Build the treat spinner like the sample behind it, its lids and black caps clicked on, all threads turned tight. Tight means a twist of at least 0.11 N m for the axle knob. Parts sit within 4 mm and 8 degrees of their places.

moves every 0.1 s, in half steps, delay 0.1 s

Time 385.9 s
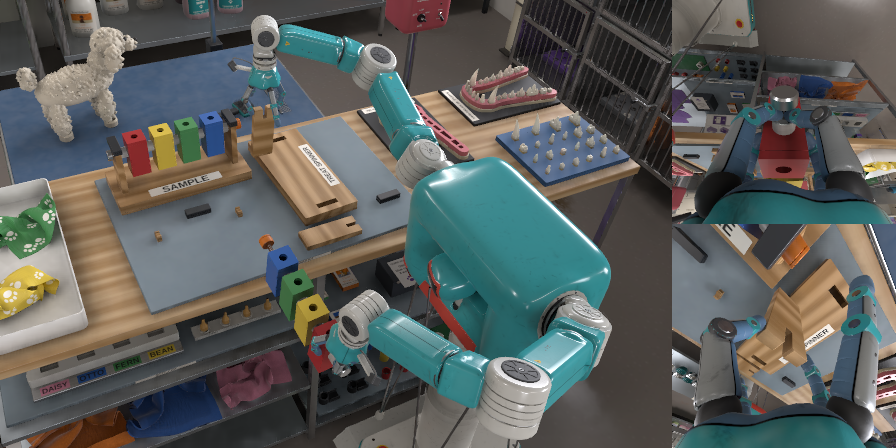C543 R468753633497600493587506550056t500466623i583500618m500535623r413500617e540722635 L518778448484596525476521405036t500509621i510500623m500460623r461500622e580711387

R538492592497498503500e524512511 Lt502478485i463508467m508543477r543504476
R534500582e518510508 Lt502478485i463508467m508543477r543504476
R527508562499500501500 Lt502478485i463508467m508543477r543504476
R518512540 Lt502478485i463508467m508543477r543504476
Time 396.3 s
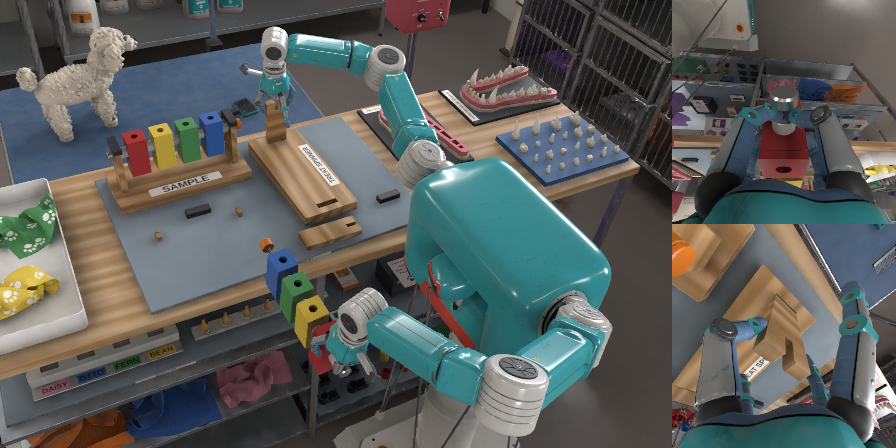C543 R471767652501599513587493550054t500467623i577500622m500535623r419500620e542723636 L518779448485596523476519405036t500509621i510500623m500460623r461500622e579711388

R490506522483498494500 Lt502478485i463508467m508543477r543503476
R499508514493500501500 Lt502478485i463508467m508543477r543503476
R509510510495500507500 Lt502478485i463508467m508543477r543503476
R515512511494500511500 Lt502478485i463508467m508543477r543503476
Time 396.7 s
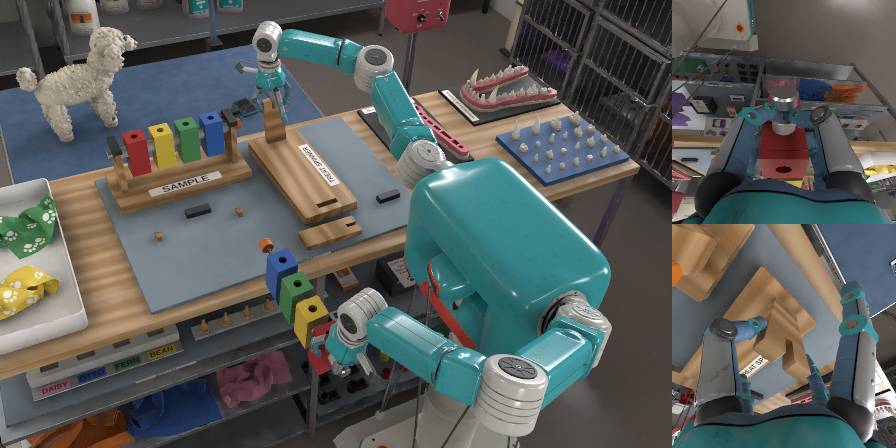C543 R470770656503600505586495551054t500467623i577500622m500535623r418500620e539723635 L518779448485596523476519405036t500509621i510500623m500460623r461500622e579711388

R512512508495500510500 Lt502478485i463508467m508543477r543503476
R507512505 Lt502478485i463508467m508543477r543503476
R503508500 Lt502478485i463508467m508543477r543503476
R503502500499500501500 Lt502478485i463508467m508543477r543503476
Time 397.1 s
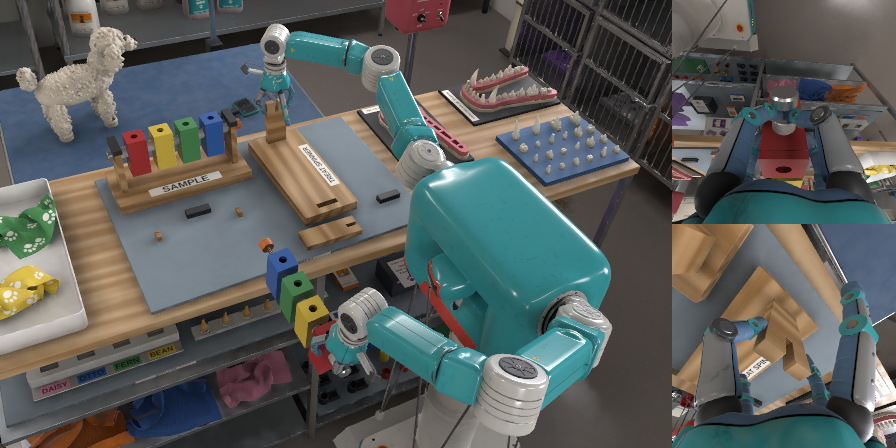C543 R471772657498600503586500551054t500468623i577500622m500535623r418500620e542724636 L519779448485596523476519405036t500509621i510500623m500460623r461500622e579711388

R501502501 Lt502478485i463508467m508543477r543503476
Lt502478485i463508467m508543477r543503476
Lt502478485i463508467m508543477r543503476
R501498501 Lt502478485i463508467m508543477r543503476
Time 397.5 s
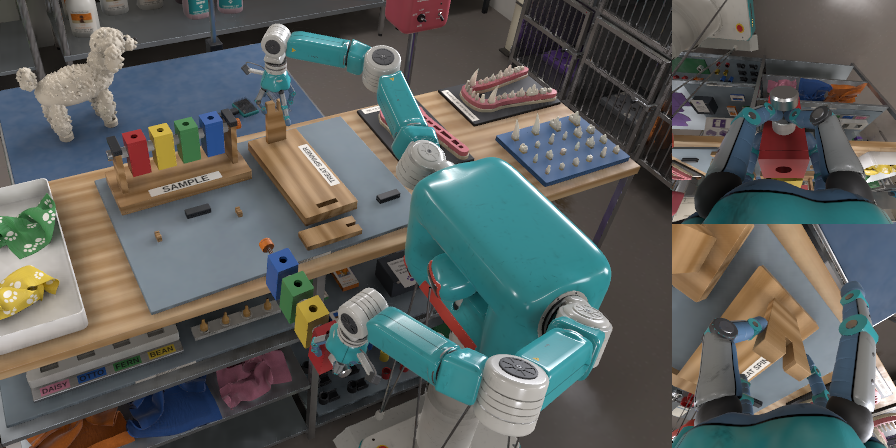C543 R471772657498600502586501551054t500468623i577500622m500535623r418500620e543724636 L519779448485596523476519405036t500509621i510500623m500460623r461500622e579711388

Lt502478485i463508467m508543477r543503476
Lt502478485i463508467m508543477r543503476
Lt502478485i463508467m508543477r543503476
Lt502478485i463508467m508543477r543503476
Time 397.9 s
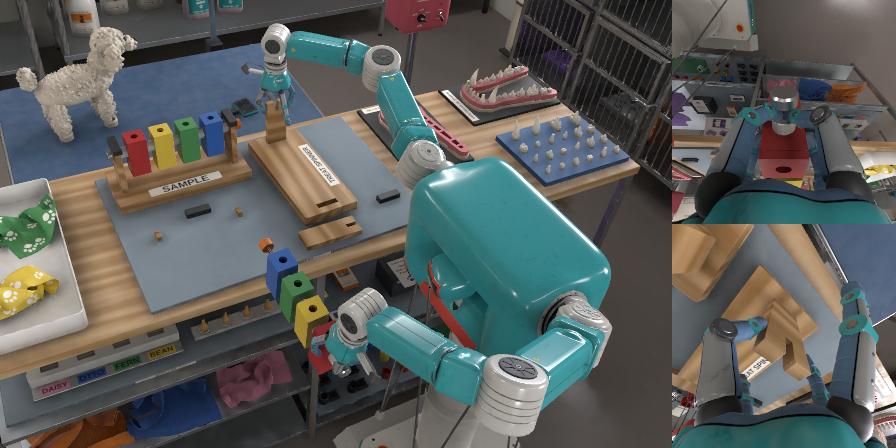C543 R471772657498600502586501551054t500467623i577500622m500535623r418500619e543724636 L519779448485596523476519405036t500509621i510500623m500460623r461500622e579711388

R501498501 Lt502478485i463508467m508543477r543503476
Lt502478485i463508467m508543477r543503476
Lt502478485i463508467m508543477r543503476
Lt502478485i463508467m508543477r543503476
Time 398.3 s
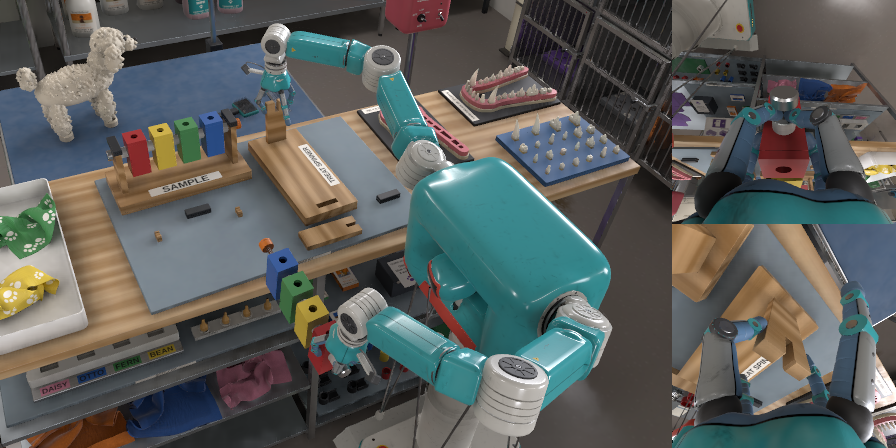C543 R471772657498600502586501551054t500467623i577500622m500535623r418500619e543724636 L518779448485596523476519405036t500509621i510500623m500460623r461500622e579711388

Rt500511497m500482495r498500499 Lt502478485i463508467m508543477r543503476
R500500500t500503499m500496499r499500500 L501490501508500506500t502478485i463508467m508543477r543503476
R500502500t500499500m500501500 L501490501511500506500t502478485i463508467m508543477r543503476
Rt500498500m500502500 Lt502478485i463508467m508543477r543503476
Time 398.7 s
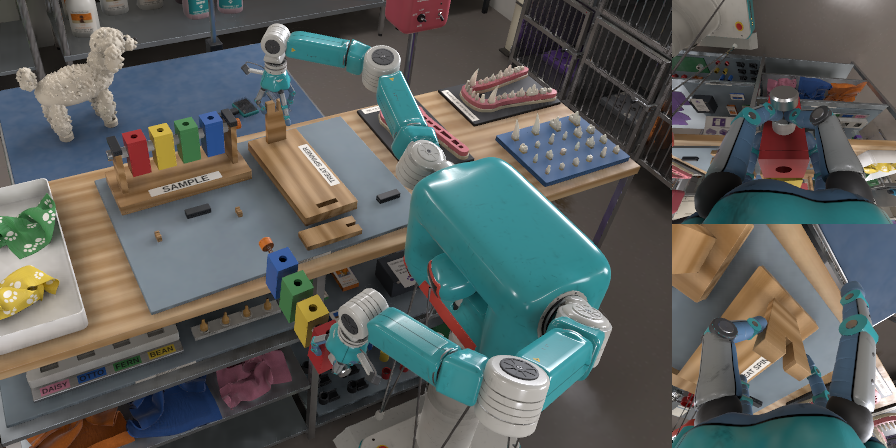C543 R471772657498600502586501551057t500467623i577500622m500537623r418500619e542724636 L518778448484596525476521405036t500509621i510500623m500460623r461500622e579711388

R500500500t500496500m500502500r501500500 Lt502478485i463508467m508543477r543503476
R501492501t500494500i502500499m500504500r499500499 Lt502478485i463508467m508543477r543503476
R503478500t500492500i510500494m500508500r492500495 Lt502478485i463508467m508543477r543503476
R503462497i514500491m500506500r489500493 Lt502478485i463508467m508543477r543503476
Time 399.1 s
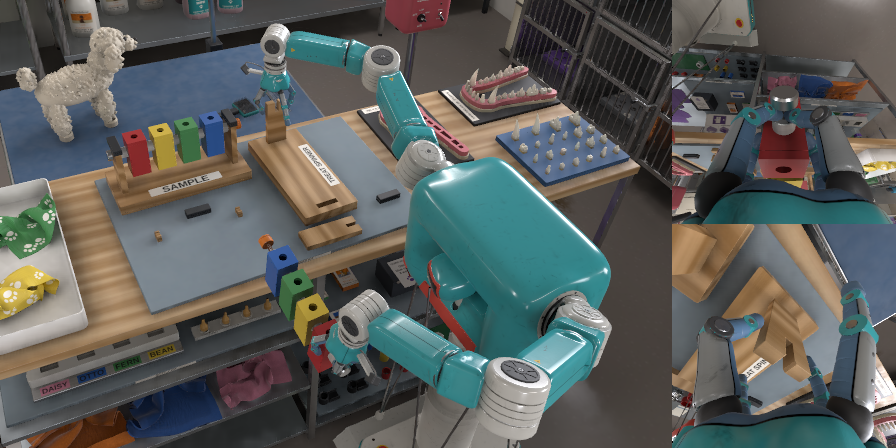C543 R471771657498600502586501551067t500460623i579500620m500541623r416500618e542724636 L518778448484595525476521405036t500509621i510500623m500460623r461500622e580712387

R503448494i514500491m500503500r490500493 Lt502478485i463508467m508543477r543503476
R503440492i511500492r494500495 Lt502478485i463508467m508543477r543503476
R505440490 Lt502478485i463508467m508543477r543503476
R505452490i503500497r497500497 Lt502478485i463508467m508543477r543503476
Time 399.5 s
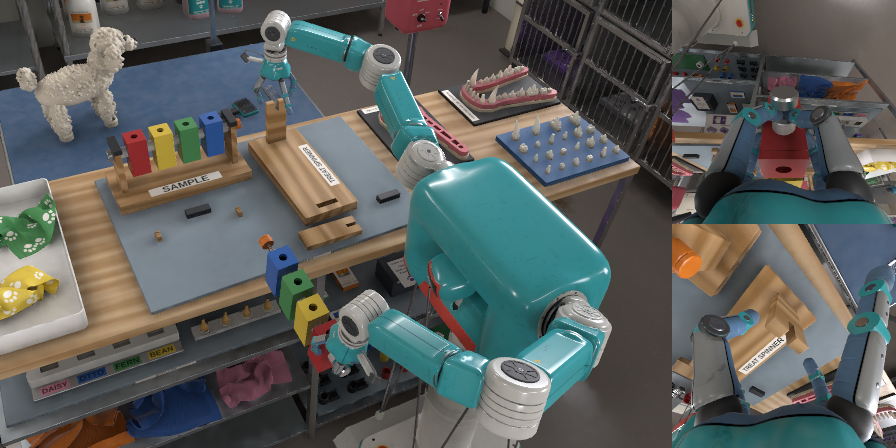C543 R472759655498600502586501551074t500457623i594500611m500544623r408500612e541722635 L518778448484595525476521405036t500509621i510500623m500460623r461500622e580712387

R503470492i502500498 Lt502478485i463508467m508543477r543503476
R503486497i502500498r498500498 Lt502478485i463508467m508543477r543503476
R503494500i503500497 Lt502478485i463508467m508543477r543503476
Rr498500498 Lt502478485i463508467m508543477r543503476
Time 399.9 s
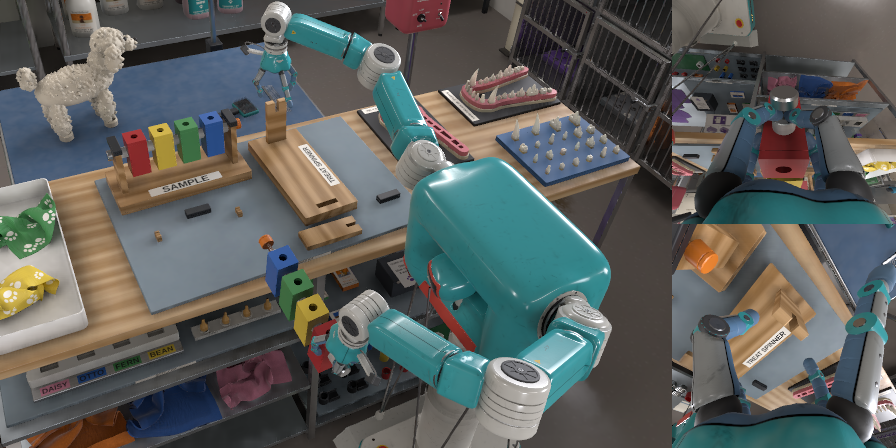C543 R472755654498600502586501551074t500457623i594500611m500544623r409500613e541722635 L518778448484595525476521405036t500509621i510500623m500460623r461500622e580712387

Lt502478485i463508467m508543477r543503476
Lt502478485i463508467m508543477r543503476
R501498501r496500497 Lt502478485i463508467m508543477r543503476
Lt502478485i463508467m508543477r543503476 B499500500
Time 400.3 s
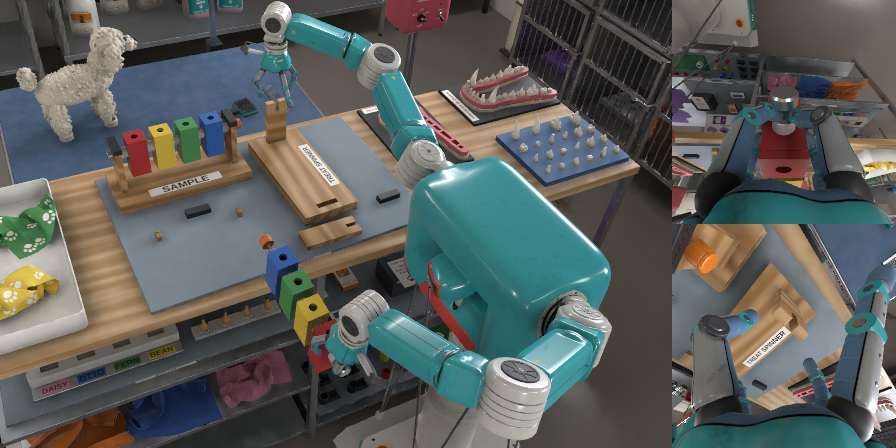C543 R472755654498600502586501551074t500457623i593500611m500544623r410500614e541722635 L518778448484595525476521405036t500509621i510500623m500460623r461500622e580712387

Lt502478485i463508467m508543477r543503476 B498500500
Rr497500497 Lt502478485i463508467m508543477r543503476 B497500500
Rr497500497 Lt502478485i463508467m508543477r543503476 B496500500
Rr497500497 Lt502478485i463508467m508543477r543503476 B494500500
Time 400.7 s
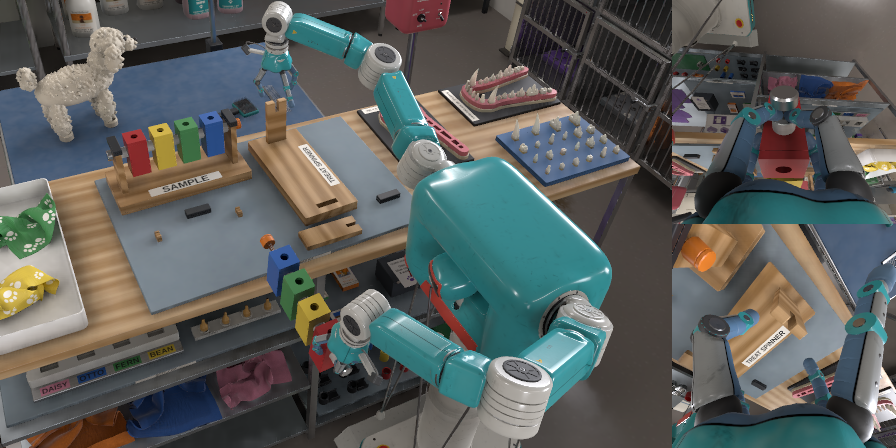C543 R473755655498600502586501551074t500457623i593500611m500544623r407500612e542722636 L519778448484595525476521405036t500509621i510500623m500460623r461500622e581712388

Lt502478485i463508467m508543477r543503476 B493500500
Lt502478485i463508467m508543477r543503476 B492500500
Lt502478485i463508467m508543477r543503476 B492500499
Lt502478485i463508467m508543477r543503476 B491500499
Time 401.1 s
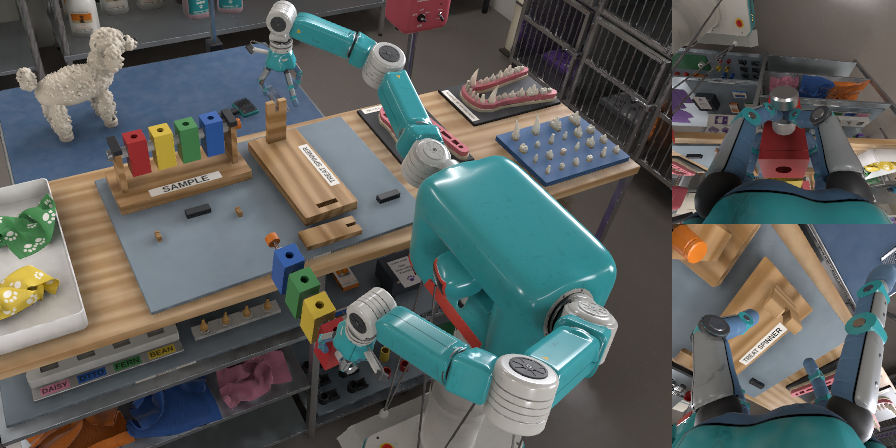C543 R476755656498600502586501551074t500457623i593500611m500544623r407500611e545722637 L523778450484595525476521405036t500509621i510500623m500460623r461500622e584712389

Lt502478485i463508467m508543477r543503476 B490500499
Lt502478485i463508467m508543477r543503476 B490500499
Lt502478485i463508467m508543477r543503476 B490500499
Lt502478485i463508467m508543477r543503476 B489500499
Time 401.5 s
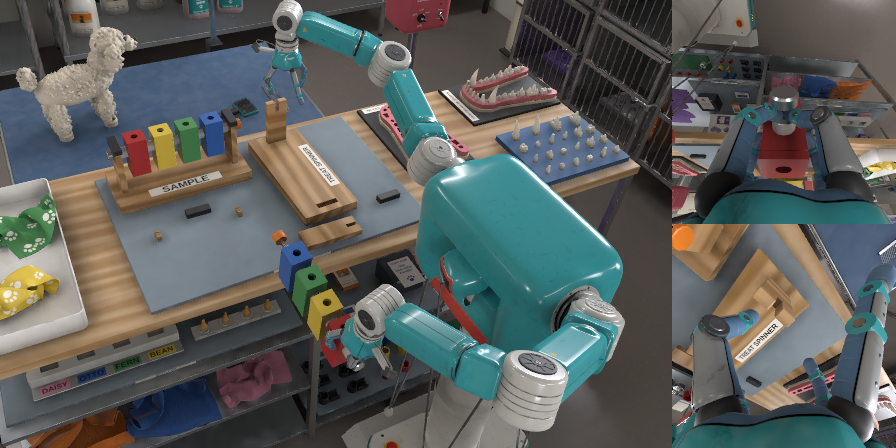C543 R480755658498600502586501551074t500457623i593500611m500544623r407500611e549722639 L526778452484595525476521405036t500509621i510500623m500460623r461500622e588712391

Lt502478485i463508467m508543477r543503476 B489500499
Lt502478485i463508467m508543477r543503476 B490500499
Lt502478485i463508467m508543477r543503476 B491500498
Lt502478485i463508467m508543477r543503476 B491500498
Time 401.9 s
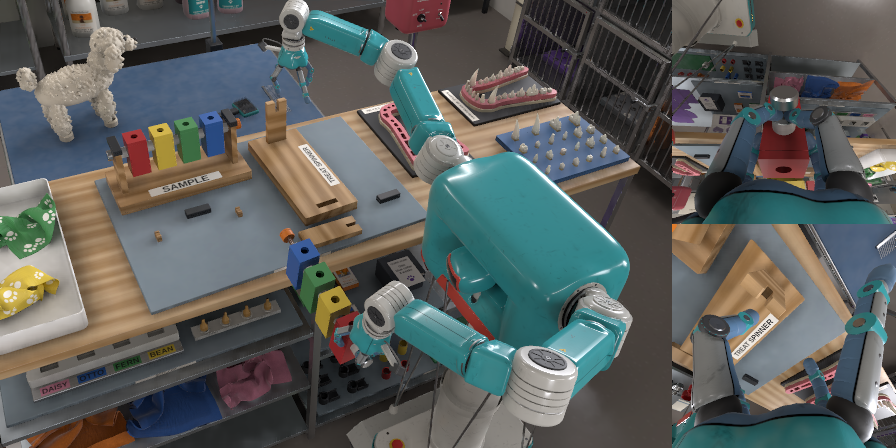C543 R484755660498600502586501551074t500457623i593500611m500544623r407500611e553722641 L530778454484595525475521405036t500509621i510500623m500460623r461500622e591712393

Lt502478485i463508467m508543477r543503476 B491500499
Lt502478485i463508467m508543477r543503476 B492500500
L503492500t502478485i463508467m508543477r543503476 B493500500
Lt502478485i463508467m508543477r543503476 B494500500
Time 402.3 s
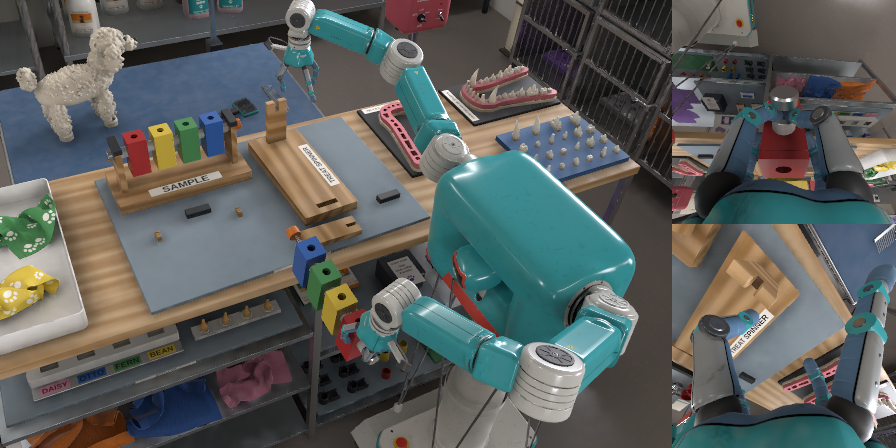C543 R487755662498600502586501550074t500457623i593500611m500544623r407500611e556722643 L533778456484595525475521405036t500509621i510500623m500460623r461500622e594712395

Lt502478485i463508467m508543477r543503476 B496500500
Lt502478485i463508467m508543477r543503476 B497500500
Lt502478485i463508467m508543477r543503476
Lt502478485i463508467m508543477r543503476
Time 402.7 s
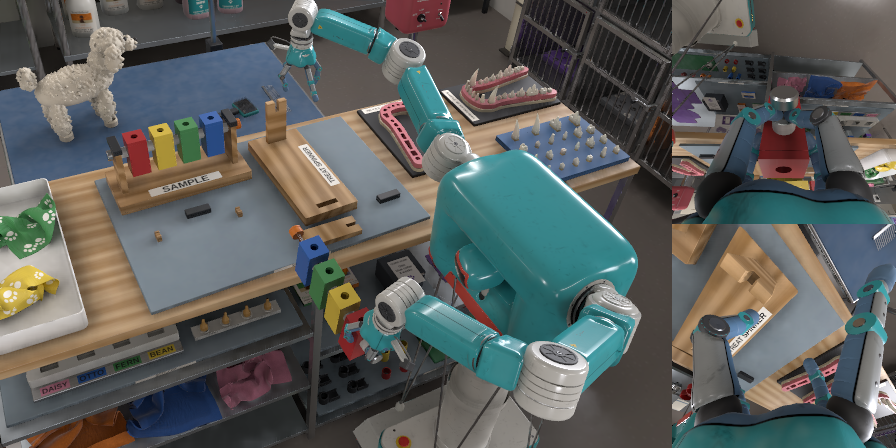C543 R489755663498600502586501550074t500457623i593500611m500544623r407500611e557722643 L535778456484595525475521405036t500509621i510500623m500460623r461500622e596712396

Lt502478485i463508467m508543477r543503476 B499500500
Lt502478485i463508467m508543477r543503476 B498500499
Lt502478485i463508467m508543477r543503476 B497500499
Lt502478485i463508467m508543477r543503476 B496500500
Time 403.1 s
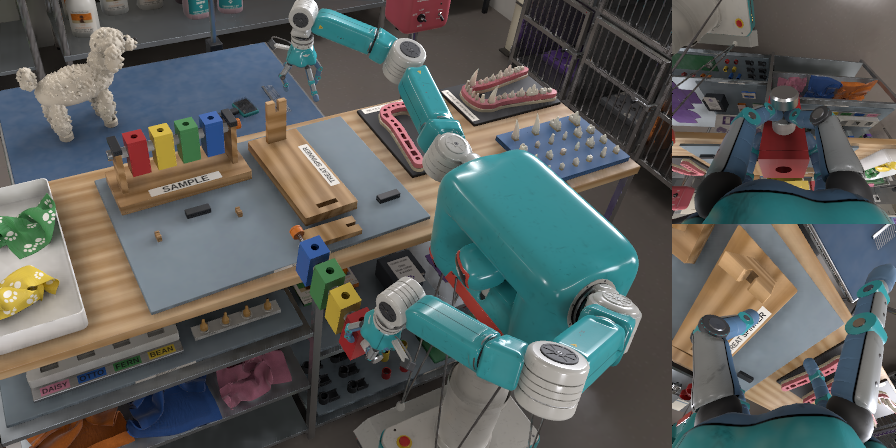C543 R489755663498600502586501550074t500457623i593500611m500544623r407500611e558722644 L535778457484595525475521405036t500509621i510500623m500460623r461500622e596712396

Lt502478485i463508467m508543477r543503476 B495500500
Lt502478485i463508467m508543477r543503476 B493500500
Lt502478485i463508467m508543477r543503476 B492500500
Lt502478485i463508467m508543477r543503476 B492500500
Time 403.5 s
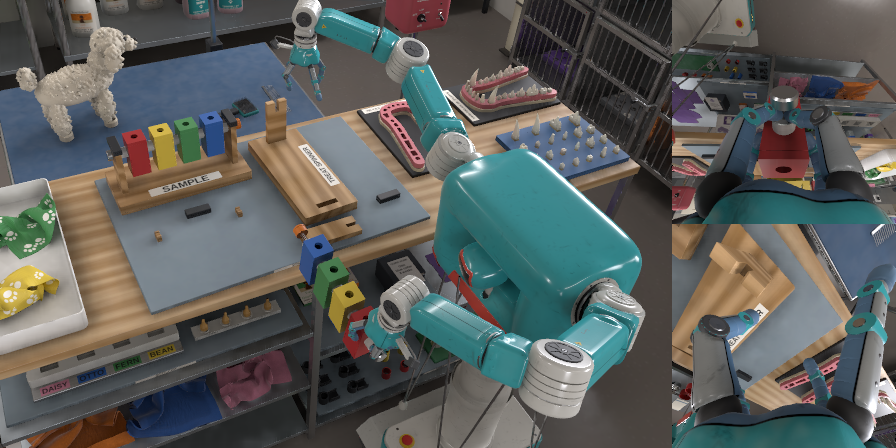C543 R492755664498600502586501550074t500457623i593500611m500544623r407500611e561722645 L538778458484595525475521405036t500509621i510500623m500460623r461500622e599712397

Lt502478485i463508467m508543477r543503476 B491500499
Lt502478485i463508467m508543477r543503476 B490500499
Lt502478485i463508467m508543477r543503476 B490500499
Lt502478485i463508467m508543477r543503476 B490500499
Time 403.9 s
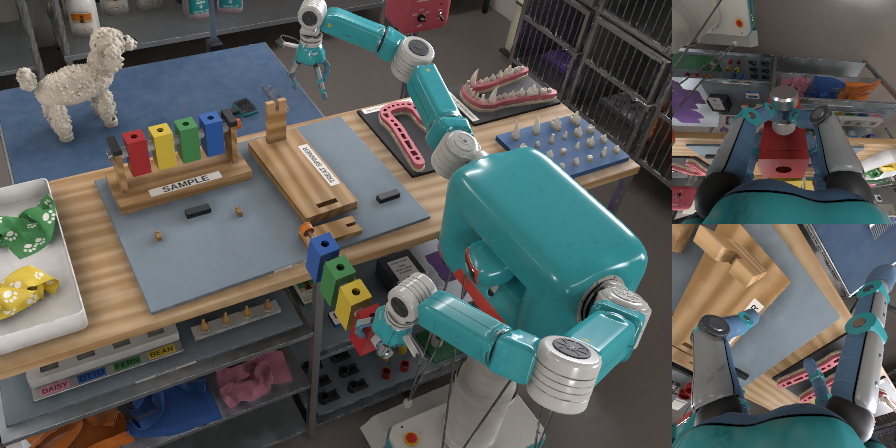C543 R496755666498600502586501550074t500457623i593500611m500544623r407500611e565722647 L542778460484595525475521405036t500509621i510500623m500460623r461500622e602712399

Lt502478485i463508467m508543477r543503476 B490500499
Lt502478485i463508467m508543477r543503476 B489500499
Lt502478485i463508467m508543477r543503476 B489500499
Lt502478485i463508467m508543477r543503476 B490500500
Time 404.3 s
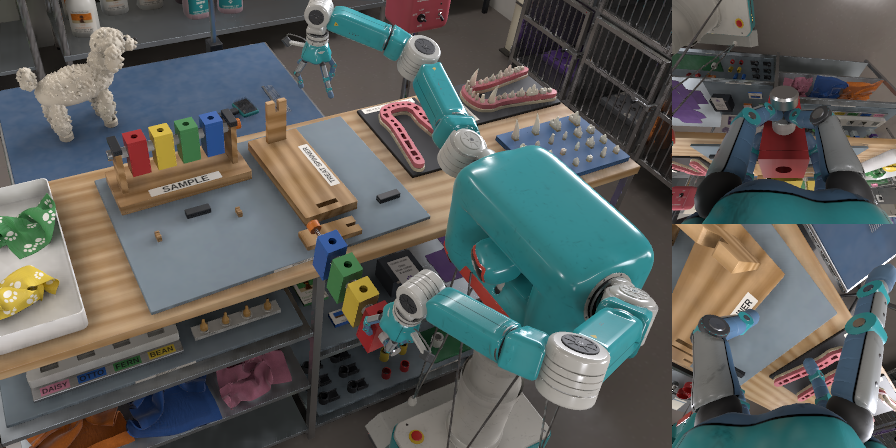C543 R500755669498600502586501550074t500457623i593500611m500544623r407500611e569722649 L546778462484595525475521405036t500509621i510500623m500460623r461500622e606712401

Lt502478485i463508467m508543477r543503476 B491500500
Lt502478485i463508467m508543477r543503476 B492500500
Lt502478485i463508467m508543477r543503476 B492500500
Lt502478485i463508467m508543477r543503476 B493500500
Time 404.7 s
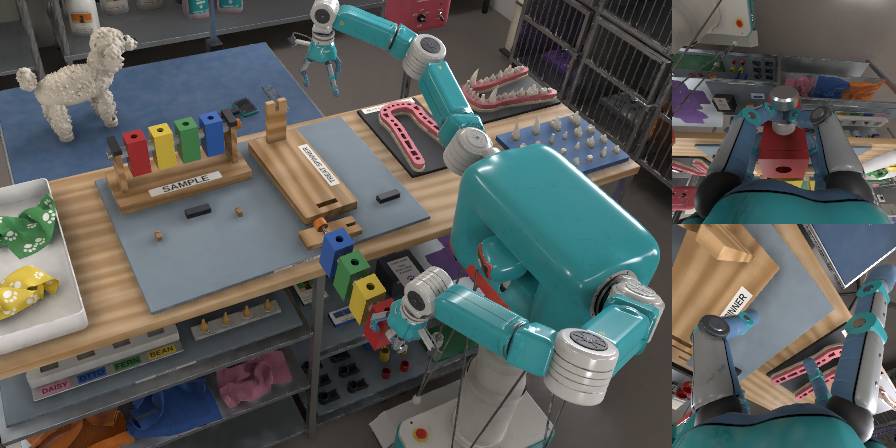C543 R503755670498600502586501550074t500457623i593500611m500544623r407500611e572722651 L549778464484595525475521405036t500509621i510500623m500460623r461500622e610712403

Lt502478485i463508467m508543477r543503476 B494500499
Lt502478485i463508467m508543477r543503476 B495500499
Lt502478485i463508467m508543477r543503476 B497500500
Lt502478485i463508467m508543477r543503476 B498500500
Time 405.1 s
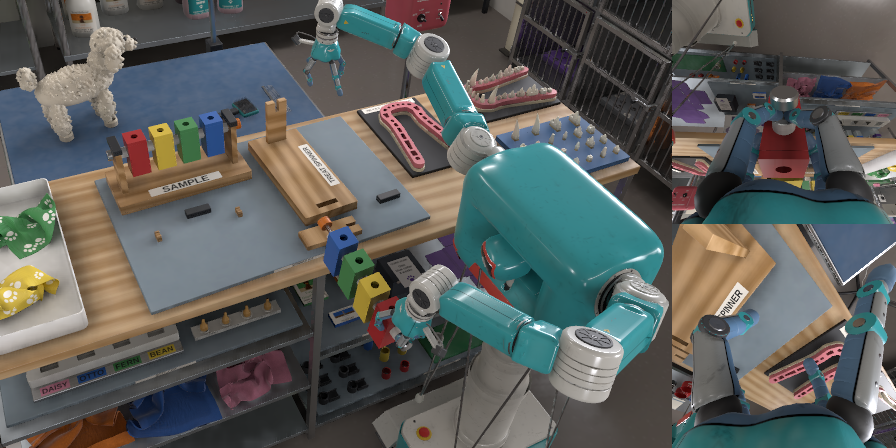C543 R506755671498600502587501550074t500457623i593500611m500544623r407500611e574722652 L551778465484595525475521405036t500509621i510500623m500460623r461500622e611712404

Lt502478485i463508467m508543477r543503476
Lt502478485i463508467m508543477r543503476
Lt502478485i463508467m508543477r543503476 B498500500
Lt502478485i463508467m508543477r543503476 B497500500
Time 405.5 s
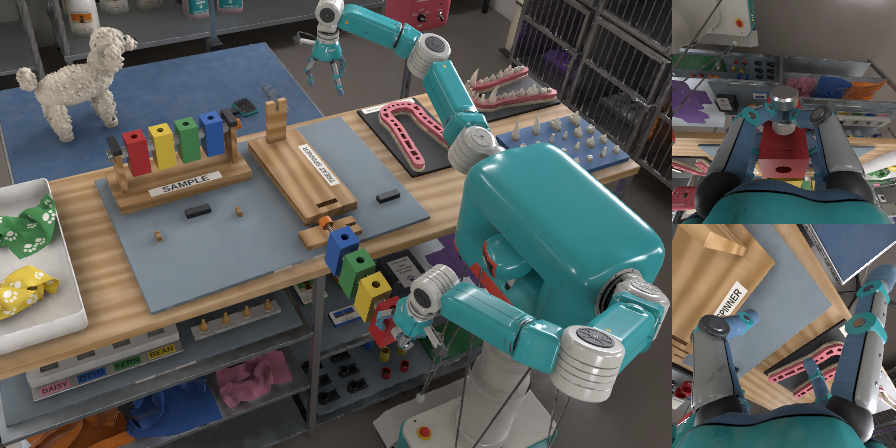C543 R506755672498600502587501550074t500457623i593500611m500544623r407500611e575722652 L551778465484595525475521406036t500509621i510500623m500460623r461500622e612712404

Lt502478485i463508467m508543477r543503476 B496500500
Lt502478485i463508467m508543477r543503476 B495500500
Lt502478485i463508467m508543477r543503476 B494500500
Lt502478485i463508467m508543477r543503476 B493500500
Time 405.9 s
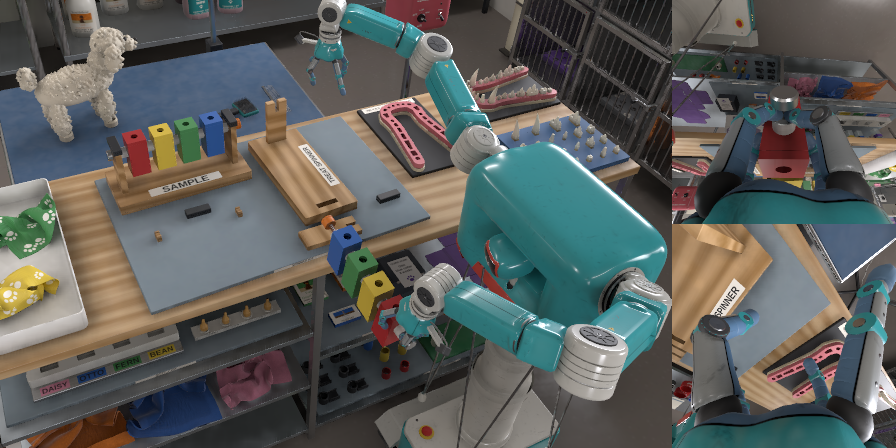C543 R508755673498600502587501550074t500457623i593500611m500544623r407500611e577722653 L553778466484595525475521405036t500509621i510500623m500460623r461500622e614712405

Lt502478485i463508467m508543477r543503476 B491500499
Lt502478485i463508467m508543477r543503476 B491500499
Lt502478485i463508467m508543477r543503476 B490500499
Lt502478485i463508467m508543477r543503476 B490500499
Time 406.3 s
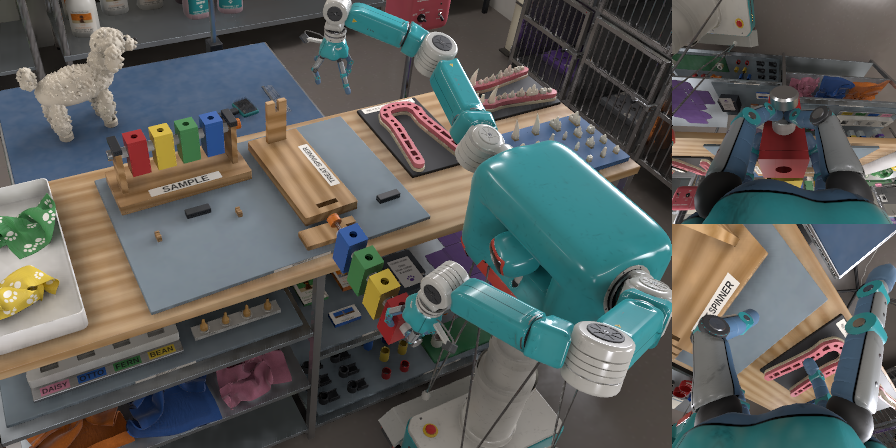C543 R512755674498600502587501550074t500457623i593500611m500544623r407500611e581722655 L557778468484595525475521406036t500509621i510500623m500460623r461500622e617712407

Lt502478485i463508467m508543477r543503476 B490500499
Lt502478485i463508467m508543477r543503476 B489500499
Lt502478485i463508467m508543477r543503476 B489500500
Lt502478485i463508467m508543477r543503476 B490500500
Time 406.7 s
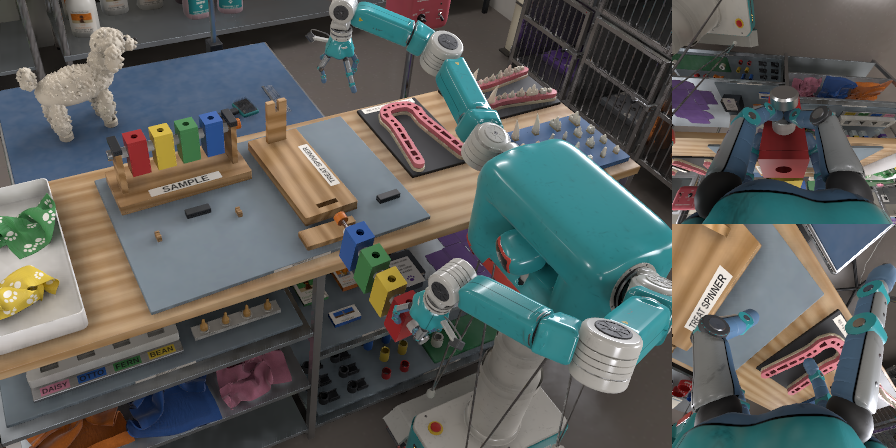C543 R516755677498600502587501550074t500457623i593500611m500544623r407500611e585722657 L561778470484595525475521406036t500509621i510500623m500460623r461500622e621712409

Lt502478485i463508467m508543477r543503476 B491500500
Lt502478485i463508467m508543477r543503476 B491500500
Lt502478485i463508467m508543477r543503476 B491500500
Lt502478485i463508467m508543477r543503476 B492500499
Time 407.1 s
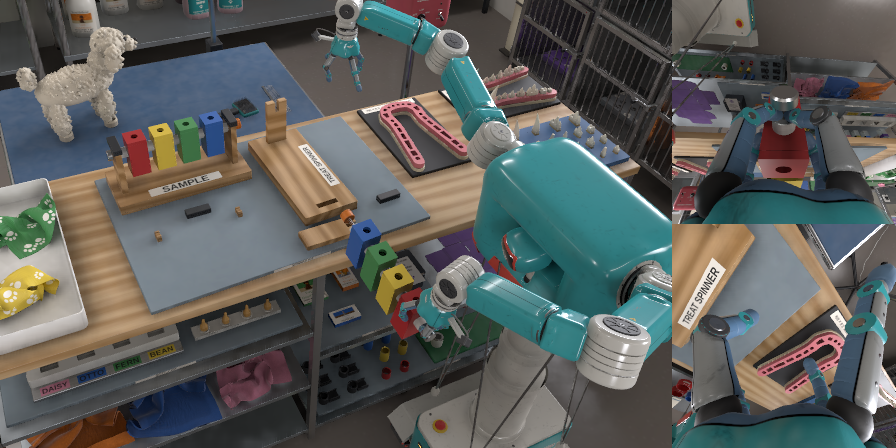C543 R520755679498600502587501550074t500457623i593500611m500544623r407500611e588722659 L564778472484595525475521406036t500509621i510500623m500460623r461500622e625712411

Lt502478485i463508467m508543477r543503476 B493500499
Lt502478485i463508467m508543477r543503476 B494500499
Lt502478485i463508467m508543477r543503476 B495500500
Lt502478485i463508467m508543477r543503476
